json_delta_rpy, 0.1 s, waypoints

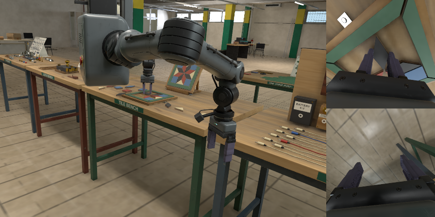R 332 -450 55, 0 0 -100, 0 100 0, 94. L 384 538 29, 0 0 -100, 94 -34 0, 36. Base. Camera -165 -1126 460, 36 88 -30, 93 -36 5

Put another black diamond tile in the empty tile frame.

{"right": {"position": {"x": -0.4, "y": -0.1, "z": -0.2}}, "left": {"position": {"x": -0.1, "y": -0.1, "z": -1.9}, "rotation": {"roll": 0.2, "pitch": 0.1, "yaw": -0.7}, "grip": 0.69}}
